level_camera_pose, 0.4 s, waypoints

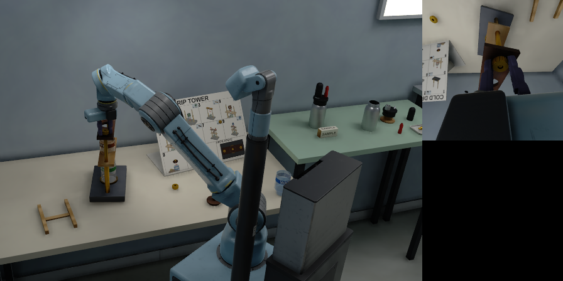R -306 866 1594, 1 100 1, -86 1 -52, 24. Base. Camera 1159, 3 49 87, 100 -6 0
R423717648501600501414501448024 B500500500

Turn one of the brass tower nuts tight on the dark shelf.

R424716648501600502406501465000
